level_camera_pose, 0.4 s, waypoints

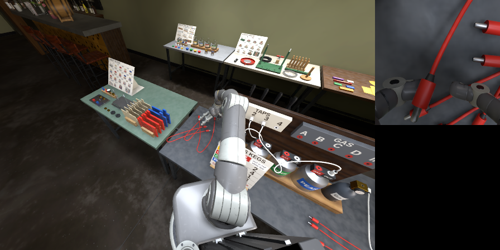R 231 872 771, -8 100 -3, -95 -9 -31, 30, tips 0 -27 158, 30 124 157, 0 25 160, -30 125 157. Base. Camera 1669, 0 77 64, 100 0 0
R558718443492600497405491469030t500500500i500500500m500500500r500500500 B500500500

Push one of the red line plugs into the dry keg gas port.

R557712443495600497405494469028m500499500
